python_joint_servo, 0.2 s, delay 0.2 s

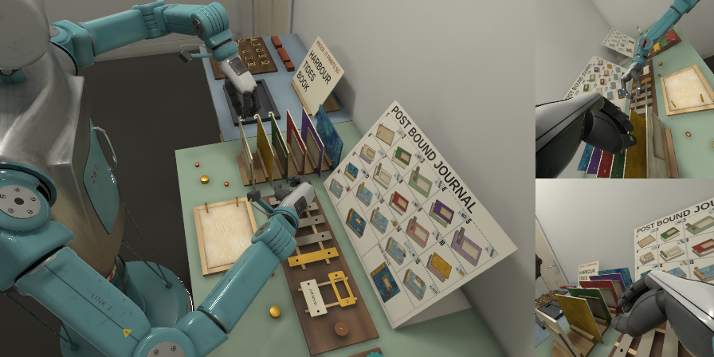R joints 52 42 -56 95 94 -23 27, 561 -66 108, -8 87 -48, 98 16 12, 20, tips 15 29 124, 21 64 126, 4 64 125. L joints 88 45 -66 113 82 -71 10, 493 111 208, 0 0 -100, -57 82 0, 6, tips 15 -36 125, 21 -57 125, 4 -57 125. Torso joints 258. Base. Camera 368 -622 781, 17 65 -74, 97 -25 1
right.servo_j([0.909, 0.741, -0.980, 1.652, 1.638, -0.408, 0.463])
right.gripper.move(0.020)
right.move_thumb(0.015, 0.029, 0.124)
right.move_index(0.021, 0.064, 0.126)
right.move_middle(0.004, 0.064, 0.125)
left.servo_j([1.536, 0.788, -1.155, 1.966, 1.427, -1.236, 0.175])
left.gripper.move(0.006)
left.move_thumb(0.015, -0.036, 0.125)
left.move_index(0.021, -0.057, 0.125)
left.move_middle(0.004, -0.057, 0.125)
torso.move(0.258)
base.move(0.000, 0.000, 0.000)

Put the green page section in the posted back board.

right.servo_j([0.821, 0.565, -0.918, 1.499, 1.723, -0.265, 0.459])
right.move_middle(0.004, 0.064, 0.126)
left.move_middle(0.004, -0.058, 0.125)
